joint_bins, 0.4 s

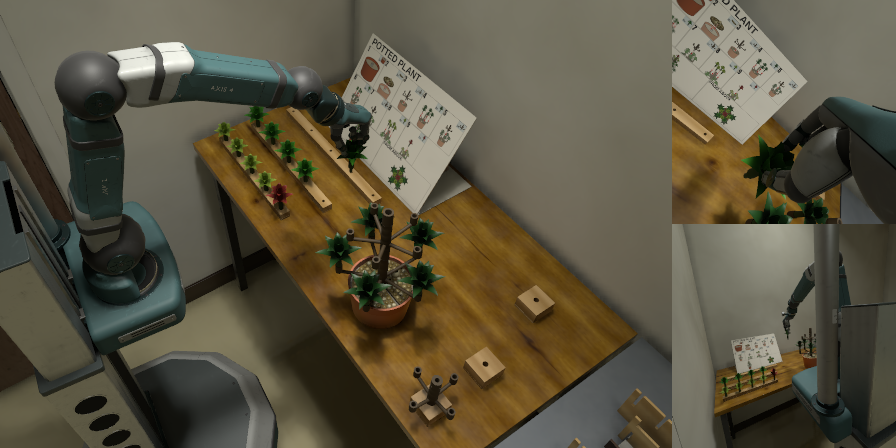R joints 0 5 112 26 -5, 572 14 1081, 1 -5 -100, 100 7 0, 10, tips 16 30 124, 15 65 125, 6 45 63. Torso joints 598. Base. Camera 104 -806 1976, 29 56 -77, 88 -47 0

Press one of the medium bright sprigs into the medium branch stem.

159 122 101 160 129 0 128 128 128 128 128 128 128 128 128 128 128 128 128
